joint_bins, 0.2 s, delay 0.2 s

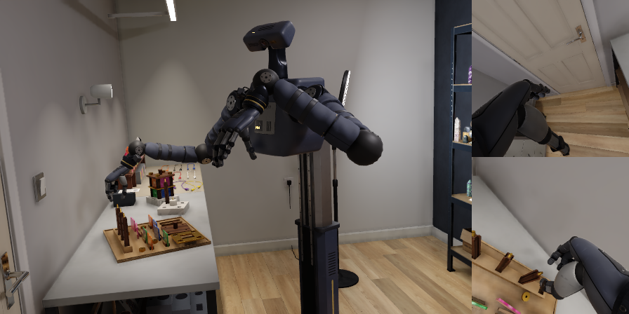R joints 11 46 5 89 41 -66 6, 544 -501 193, 0 0 -100, 99 -17 0, 18, tips 15 24 124, 15 70 125, 6 44 74, -10 40 66, -22 39 59. L joints 40 63 -13 129 64 -100 40, 458 320 435, 0 0 -100, -100 0 0, 96, tips 15 12 123, 21 -106 124, 4 -106 125, -13 -107 122, -28 -104 102. Torso joints 910. Base. Camera 1071 1307 625, -52 -84 -16, -84 54 -6

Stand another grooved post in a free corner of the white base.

128 128 128 128 127 128 129 47 128 128 128 128 128 128 128 128 128 128 128 128 128 128 128 128 128 128 128 128 128 128 255 128 128 128 128 128 128 128 128 128 128 128 128 128 128 128 128 128 128 128
